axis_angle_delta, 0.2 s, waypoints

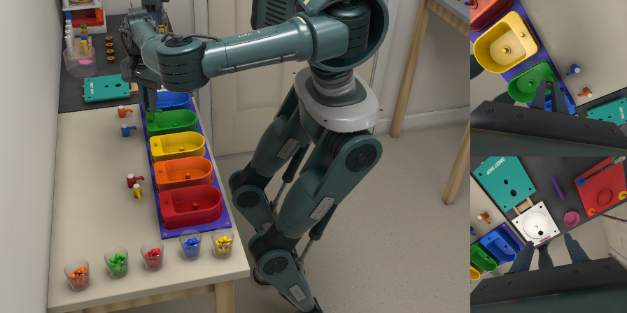R 355 -341 169, 0 0 -100, -30 -95 0, 60. L 415 -38 98, 0 0 -100, 73 -68 0, 12. Base. Camera 456 1056 801, -18 -76 -63, -97 23 0

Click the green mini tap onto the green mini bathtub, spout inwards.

right position: 0.0 0.0 0.0
left position: 0.2 0.0 0.0; rotation: -0.29 -0.36 -0.89 0.2; gripper: 0.0
base: 0.0 0.0 0.0
